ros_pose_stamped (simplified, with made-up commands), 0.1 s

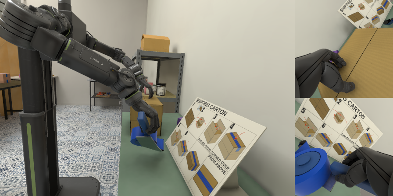R 478 -431 935, 0 0 -100, 98 -20 0, 16, tips 14 23 104, 17 53 105, 4 51 103, -10 46 100, -21 40 88. L 520 66 965, -3 -8 -100, -90 44 0, 47, tips 13 -11 105, 17 -69 106, 4 -71 104, -11 -71 102, -23 -73 92. Base. Camera 401 -973 1165, 12 97 -20, 99 -11 6
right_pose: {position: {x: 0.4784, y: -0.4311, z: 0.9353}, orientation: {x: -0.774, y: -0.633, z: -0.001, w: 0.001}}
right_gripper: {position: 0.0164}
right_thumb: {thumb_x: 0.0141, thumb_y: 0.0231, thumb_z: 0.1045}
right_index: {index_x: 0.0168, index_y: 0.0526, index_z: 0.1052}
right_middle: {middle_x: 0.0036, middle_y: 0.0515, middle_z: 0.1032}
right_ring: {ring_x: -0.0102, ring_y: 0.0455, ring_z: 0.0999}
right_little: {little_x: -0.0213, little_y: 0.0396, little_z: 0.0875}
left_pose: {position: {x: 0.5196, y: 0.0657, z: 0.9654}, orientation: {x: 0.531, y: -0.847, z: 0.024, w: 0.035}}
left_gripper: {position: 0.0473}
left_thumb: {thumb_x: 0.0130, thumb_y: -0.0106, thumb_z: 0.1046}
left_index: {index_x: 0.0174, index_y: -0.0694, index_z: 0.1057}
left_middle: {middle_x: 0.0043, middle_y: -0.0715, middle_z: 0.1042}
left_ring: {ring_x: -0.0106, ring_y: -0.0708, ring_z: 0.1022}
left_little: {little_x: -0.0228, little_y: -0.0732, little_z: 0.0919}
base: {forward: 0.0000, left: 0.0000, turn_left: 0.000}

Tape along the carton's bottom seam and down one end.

right_pose: {position: {x: 0.4791, y: -0.4303, z: 0.9363}, orientation: {x: -0.774, y: -0.633, z: -0.003, w: 0.004}}
right_gripper: {position: 0.0019}
right_thumb: {thumb_x: 0.0131, thumb_y: 0.0501, thumb_z: 0.0935}
right_index: {index_x: 0.0167, index_y: 0.0397, index_z: 0.1004}
right_middle: {middle_x: 0.0039, middle_y: 0.0433, middle_z: 0.0999}
right_ring: {ring_x: -0.0098, ring_y: 0.0435, ring_z: 0.0989}
right_little: {little_x: -0.0165, little_y: 0.0331, little_z: 0.0832}
left_pose: {position: {x: 0.5194, y: 0.0685, z: 0.9568}, orientation: {x: 0.533, y: -0.845, z: 0.021, w: 0.037}}
left_gripper: {position: 0.0482}
left_thumb: {thumb_x: 0.0130, thumb_y: -0.0088, thumb_z: 0.1049}
left_index: {index_x: 0.0174, index_y: -0.0690, index_z: 0.1057}
left_middle: {middle_x: 0.0032, middle_y: -0.0700, middle_z: 0.1053}
left_ring: {ring_x: -0.0105, ring_y: -0.0708, ring_z: 0.1022}
left_little: {little_x: -0.0227, little_y: -0.0732, little_z: 0.0919}
base: {forward: -0.0001, left: -0.0002, turn_left: 0.000}
